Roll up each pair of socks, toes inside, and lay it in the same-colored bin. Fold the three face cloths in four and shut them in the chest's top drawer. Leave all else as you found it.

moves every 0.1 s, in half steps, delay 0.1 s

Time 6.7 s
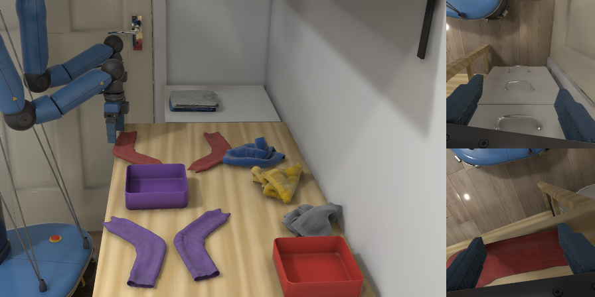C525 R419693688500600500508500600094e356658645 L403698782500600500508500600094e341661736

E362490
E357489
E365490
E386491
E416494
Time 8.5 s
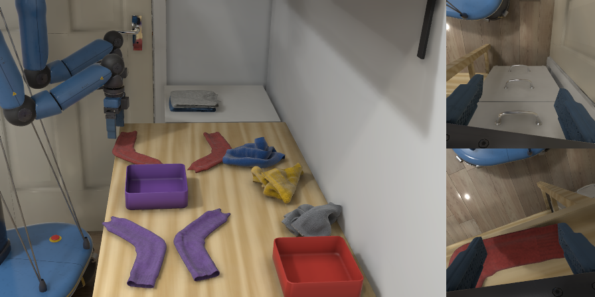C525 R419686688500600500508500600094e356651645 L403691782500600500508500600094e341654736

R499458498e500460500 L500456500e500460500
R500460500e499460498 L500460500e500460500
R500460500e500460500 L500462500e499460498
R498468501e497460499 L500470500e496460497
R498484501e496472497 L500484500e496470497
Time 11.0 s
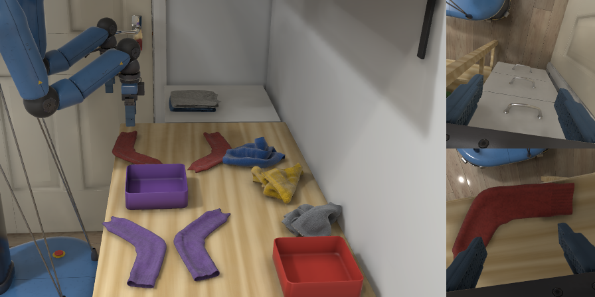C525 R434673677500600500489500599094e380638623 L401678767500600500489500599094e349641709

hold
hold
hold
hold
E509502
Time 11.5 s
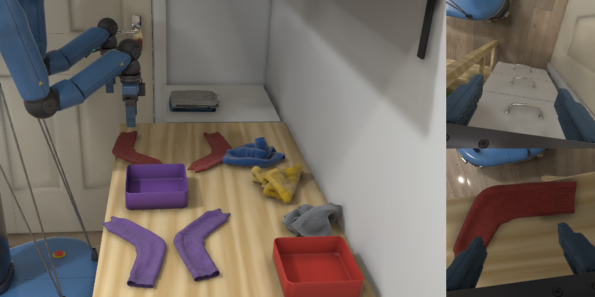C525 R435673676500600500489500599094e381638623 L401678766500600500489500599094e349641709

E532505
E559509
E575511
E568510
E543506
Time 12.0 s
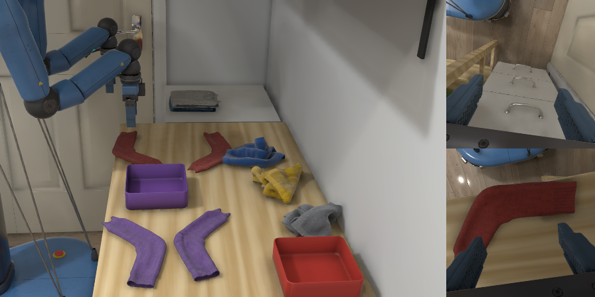C525 R435673676500600500489500599094e381638623 L401678766500600500489500599094e349641709

hold
hold
hold
hold
hold
hold
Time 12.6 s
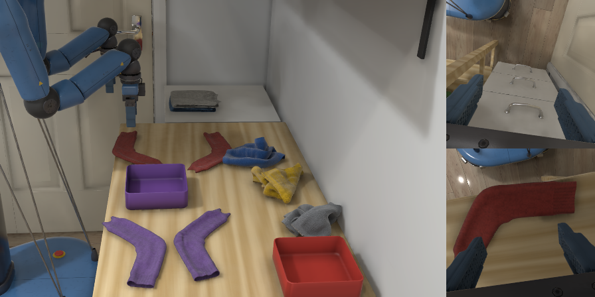C525 R435673676500600500489500599094e381638623 L401678766500600500489500599094e349641709

R503500494500492500500 L503500488500504500500
R507500489500484500495 L509500473500510500496
R510500485500476500500 L514500459500516500500
R512500481500468500492 L517500450500522500493
R514500479500466500500 L518500448500524500500
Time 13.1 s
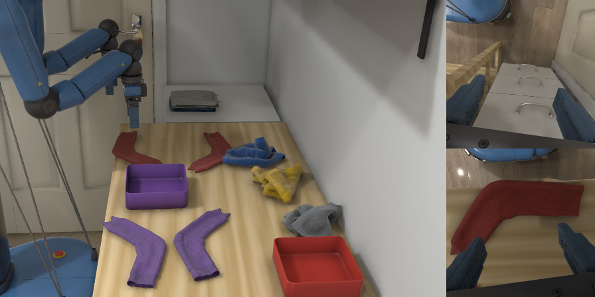C525 R437674673500600500471500596086e381639622 L404678758500600500501500600087e346641707

R514500479500466500497 L517500450500522500500
R514502479500466500500 L517500450498522500500
R514502481500466500497 L519500450498522500495
R514502481500466500500 L519502452500522500500
R514504481500466500497 L519502454500524500497
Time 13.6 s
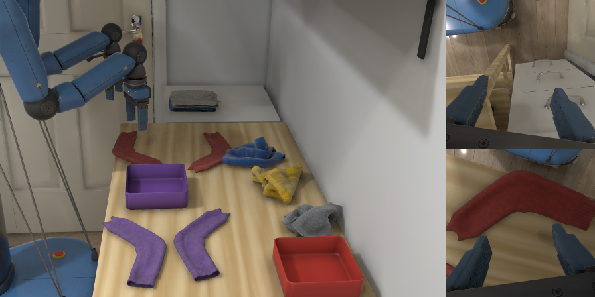C525 R441674668500600500442500581080e381639620 L409678744500600501523500597082e341640708

R514504481500466500500 L519502454498524498500
R514504481500466498497 L519502454498522498497
R514504481500466498500 L519502456500522500500
R514504483498466500497 L519502458500522500500
R514506483498466500500 L519502458498522500500
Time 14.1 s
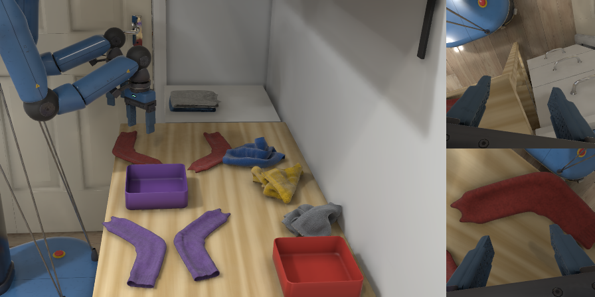C525 R445675663500600500418500558071e382639619 L414679731500600501544499590076e340640710

R514506483500466500497 L518504460498522500495
R514506483500466500500 L518504460500522500500
R514506483500466500497 L518504460500524500497
R514508485500466500500 L518504462498524500500
R514508485500466500497 L518504462498522500497
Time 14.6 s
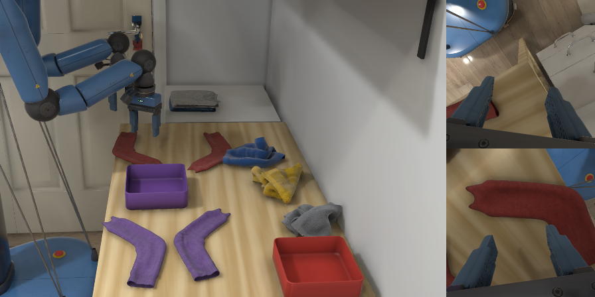C525 R449677658500600500404500528065e383639618 L420680720500600500563500578068e342641713

R514508485500466500500 L518504464500522500500
R514508485500466500497 L518506464500522500500
R516508486500466500500 L520506466500522500500
R516510486500466498497 L520506466498522500495
R514510485500466498500 L518506466498522500500
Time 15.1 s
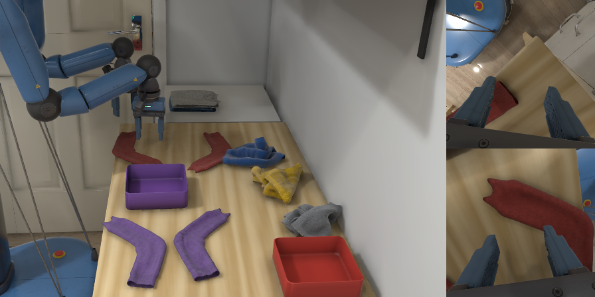C525 R453680655500600500400500498056e384638617 L424682711500600501576500565060e346641714

R512512485500468500500 L519508468500522500500
R513518487500470500500 L519514470500520500500
R513526487500474500497 L519520470500516500495
R513534487500476500500 L519530472498514500500
R513540489500476500500 L517536476498514500500
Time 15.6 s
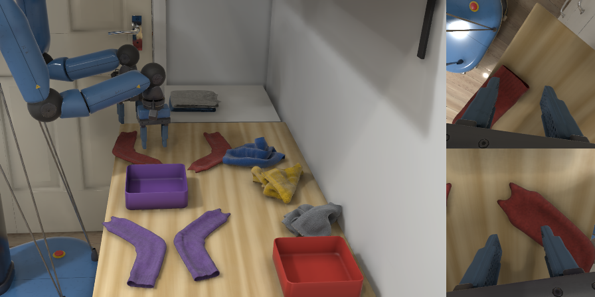C525 R457686650500600500405500467053e385638616 L430687701499600500588500548055e353641714

R511534491500480500500 L514530479500510498500
R507524495500488498500 L510522485500508498500
R502512496500494498500
L500502498
hold
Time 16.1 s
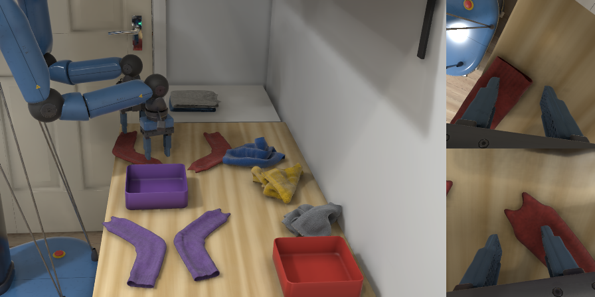C525 R458692649500600500410500457053e386638616 L433692698500600500591500542055e354641714

hold
R500504498 L502504498
R502508496 L505508494
R505512494 L505510490
R505514494 L505514490
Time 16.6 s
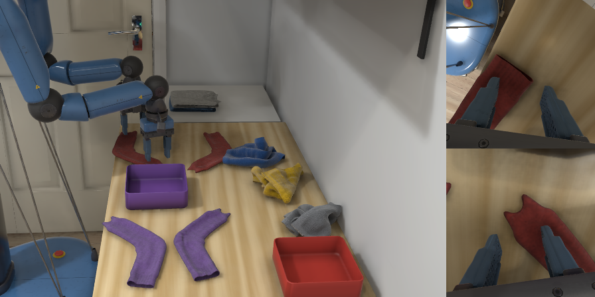C525 R459694648500600500410500457053e385638616 L433694697500600500591500542055e355641714

R502512496 L503514494
R500512498 L502510496
R500510500 L500510498
R500508500 L500508500
R500506500 L500506500
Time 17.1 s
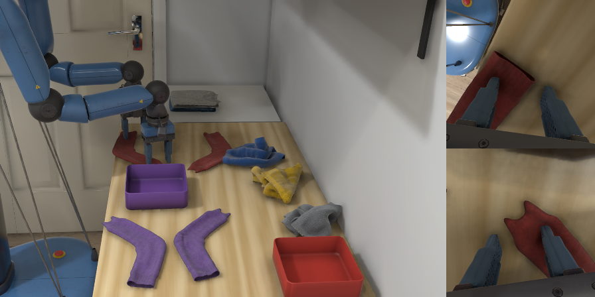C525 R459697648500600500410500457053e386638616 L434697696500600500591500542055e356641713

R500504500 L500504500
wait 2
R500504500500500500492 L500504500500500500492
hold
R500502500 L500502502
hold
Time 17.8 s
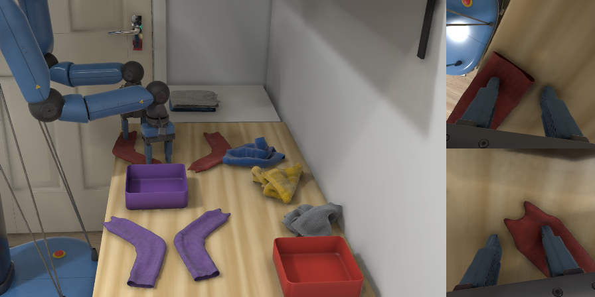C525 R459697648500600500410500457048e386638616 L434697696500600500591500542048e356641713

hold
hold
R498502500500500500494 L500502500500500500493
R496502498 L498502500
R496502498500500500493 L496502498500500500494
R494502497 L494502497
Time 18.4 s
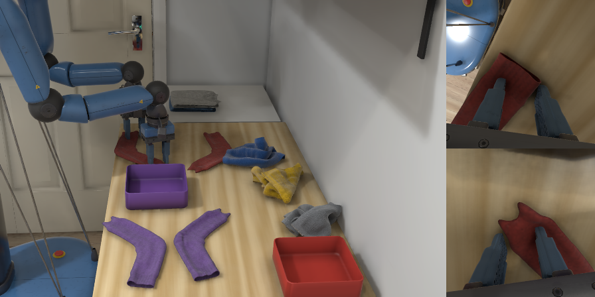C525 R459697647500600500410500457039e386638616 L434697696500600499591500542040e356641713

R494502497500500500492 L494502497502500500490
R494502497 L494502497502500500490
R496502498500500500494 L496502498500500498495
R496502498 L494502497
R496502498500500500493 L494504497500500500493
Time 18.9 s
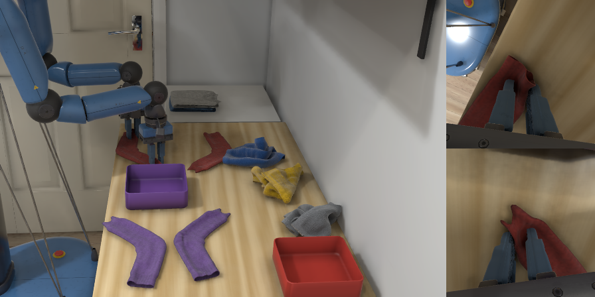C525 R458697647500600500410500457018e384639615 L432697695500600500590500543019e354641714

R494502497 L494504499
R494502497500500500497 L494502499500500500496
R494502497 L492502497
R494502497500500500495 L492504497500500500495
R494502497
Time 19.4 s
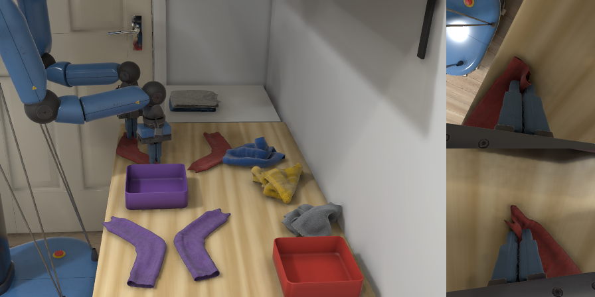C525 R456697646500600500410500457004e383639615 L431697694500600500591500542003e353641714

R496504498 L494502499
R496502498 L492502497
R494502497 L494504497
hold
L496502500500500502500
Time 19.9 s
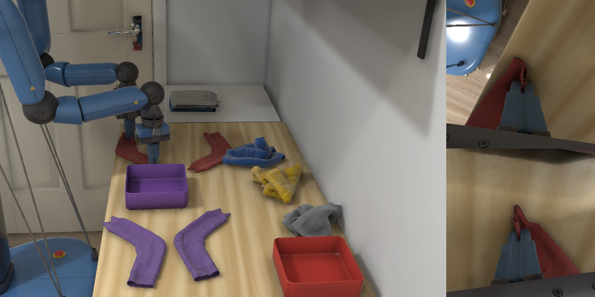C525 R455697646500600500410500457003e382639614 L430697694501600500590499543003e352641714

hold
hold
R502482500500502498500 L500484502502500498500
R504460502503502494500 L504460502502502496500
R506440505503502492500 L510440503503504492500
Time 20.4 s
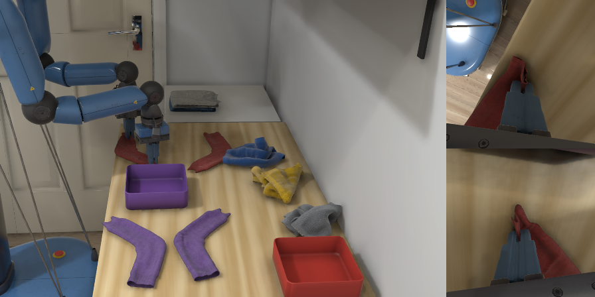C525 R455696646500600500409500458003e382639614 L430696694501600500590499543003e352641714

R510428505505504490500 L516428504505504490500
R516432504505506488500 L524434505505506488500
R520446500505510486500 L534444504505510486500
R528454497506514483500 L550454505506514483500
R535458496506516481500 L566458505506516481500
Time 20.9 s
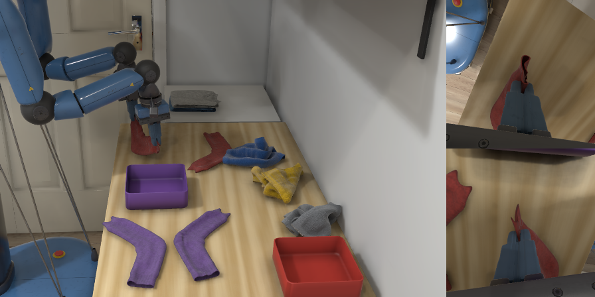C525 R460677647513599505408513464003e381639614 L437677695512599504593487535003e356641713

R539464494506516481500 L580462506506516481500
R543470490506516479500 L588470507506516481500
R543480492506516481500 L588480505506516481500
R543488494504516482500 L584488505506516481500
R545494495501516486500 L580494502504516484500
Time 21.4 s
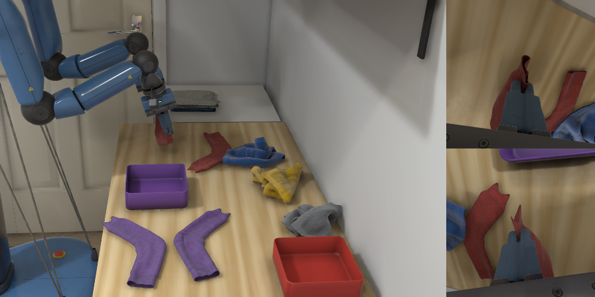C525 R471669645531595507407532480003e382639613 L459669697531595506593469520003e369640710

R545498495501514492500 L576498502501514490500
R547498495501514492500 L576500502499514492500
R547500497501514492500 L578500500499514492500
R548500499501514494500 L578498500501514492500
R551498497499514494500 L576498500501514494500
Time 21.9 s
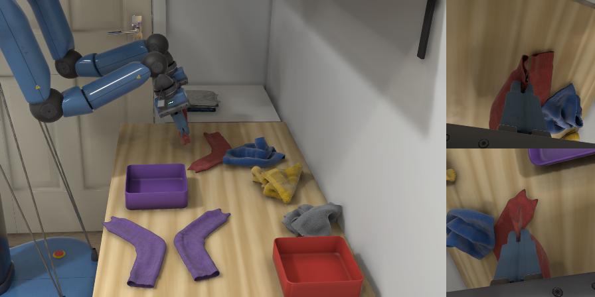C525 R484669643539592503408539493003e390637616 L481669697540592502592460507003e384636709

R553498498499514492500 L577500498499512494500
R553500498501514492500 L579500498499512492500
R554500500501512492500 L579498498501514492500
R558498500501512492500 L579498498501514492500
R561498498501514492500 L579500496501514492500
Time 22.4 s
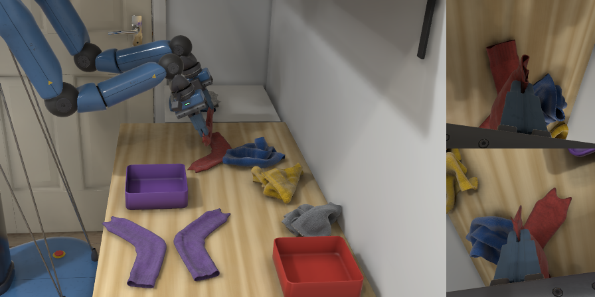C525 R499669643545589497411545504003e400633619 L503669697545589497589455495003e400628708

R558500500501514494500 L577500496501514492500
R548500501499512494500 L563500497499510494500
R534498502500508496500 L544498499498508496500
R516498502 L522498498
R504498500500500498500
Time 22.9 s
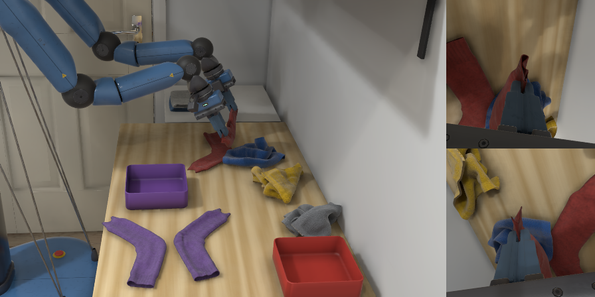C525 R512669643549587492414549513003e409628622 L521669696549587492586450486003e412619708

R498498500
hold
hold
hold
R512510497499502494500 L512510499499500492500
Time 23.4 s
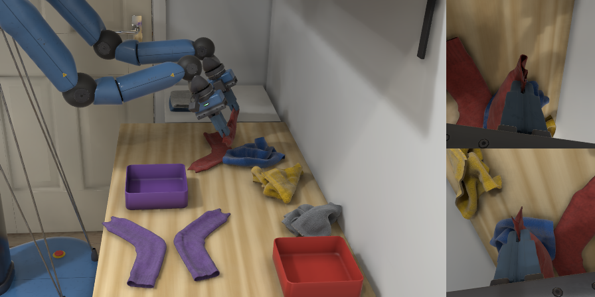C525 R512669643549587493414550513003e408629622 L521669696549587492586450487003e412619708

R523520494497502486500 L524520499497500486500
R527528495496500477500 L526530497498500478500
R525536495497500472500 L524534497497500472500
R508538497497500474500 L508538499497500474500
R490536501496500477500 L492536503496500477500
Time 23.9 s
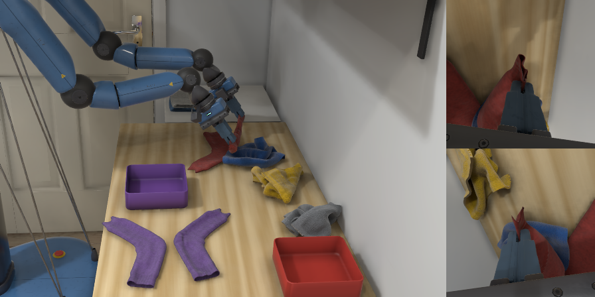C525 R518676642563577490424564512003e404631621 L527676696564577490576436488003e409622709

R479532504498500482500 L479532504496500481500
R473528505497500486500 L476526503497500486500
R471524505497500490500 L471524505499500490500
R469522505499500492500 L469520505499500492500
R467518505501500494500 L467518505499500494500
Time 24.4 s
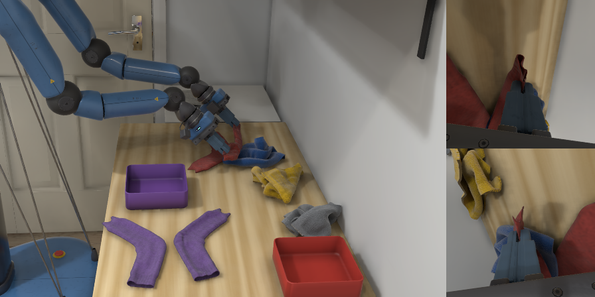C525 R513684643573567488433574510003e396634620 L521684697573567489567426490003e400628710

R465516504498500496500 L465518504499502494500
R465516504498500496500 L465518504
R465518506 L465518506500500498500
R465518504 L465518506
R465518504 L465518504
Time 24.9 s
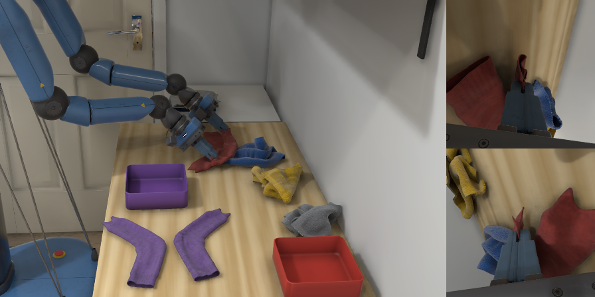C525 R502690645576564488437577510003e386638617 L511690698576564488563423490003e388634711

R473516505 L474514503
R482510502 L482510502
R490504501 L490506501
hold
L500498500
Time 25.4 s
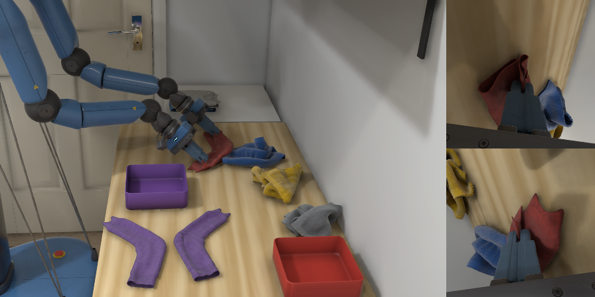C525 R497693645576564488437577510003e383639616 L505693699576564488563423490003e383636712

hold
hold
hold
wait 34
R492500501 L492500499
R482502500 L484502500
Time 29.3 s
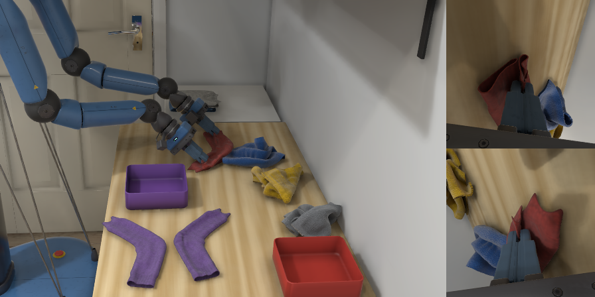C525 R497693645576564488436577510003e383639616 L505693699576564488563423490003e383636712

R478502500 L478502500
R480500500 L480500500
L490500499
R496500500
L500500500
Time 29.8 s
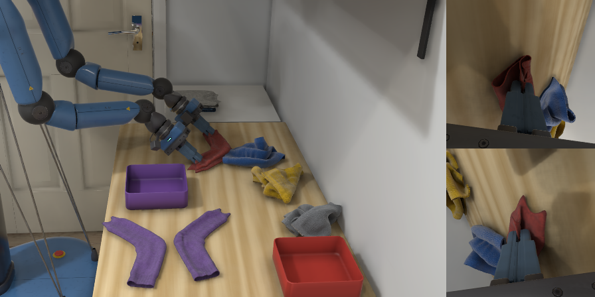C525 R492693645576564488437577510003e379640615 L501693699576564488563423490003e379637712

hold
R502500500500500500510 L500500500500500500510
R502498498500500500504 L502500500500500500504
R504498498500500500509 L504498500500500500509
R504498498 L504498498
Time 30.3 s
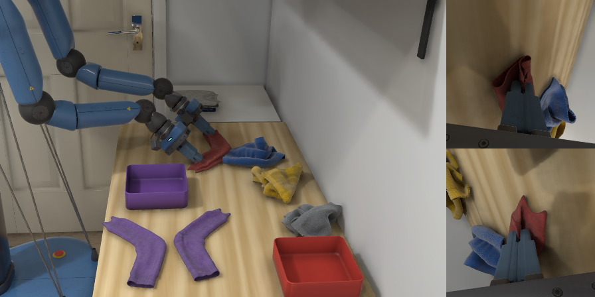C525 R493693645575565488436576510003e380640615 L502693699575564488564424490003e380637712

R504498500500500500517 L504498498500500500517
R502496500 L504496498
R502494498500500500511 L502492500500500500510
R500492498 L498490500
R496490502500500500503 L496492502500500500503
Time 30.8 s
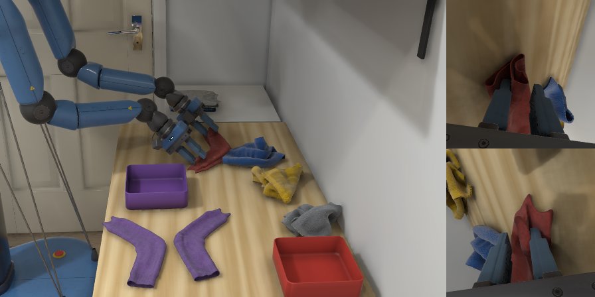C525 R494692645575565488436576510027e380639615 L502692699575564488564424490027e380637712

R487486505 L488486503
R477482506500500498503 L477480504500500500503
R469474505 L469474505
R463470504500500500505 L463470504500500500504
R464466498 L463470506
